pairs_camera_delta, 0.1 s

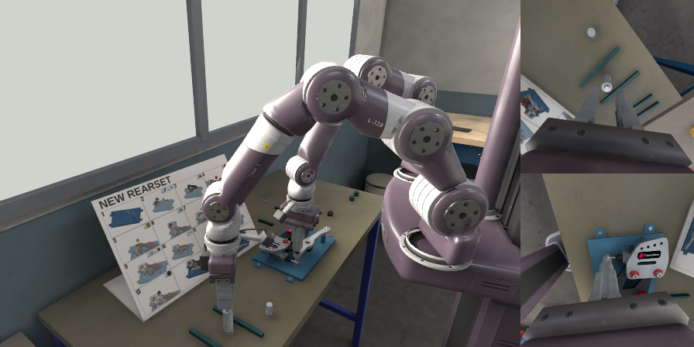R 103 198 926, 0 92 40, -88 -19 44, 0. L -73 259 711, 0 92 39, 1 39 -92, 33. Base. Camera 623, 0 -92 -39

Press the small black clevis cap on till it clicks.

R: position x=+0 y=-2 z=-1 rotation rx=+0.0 ry=+0.0 rz=+0.1 grip=+18 | L: position x=+0 y=+0 z=+0 | base forward=+0 left=+0 turn_left=+0.0
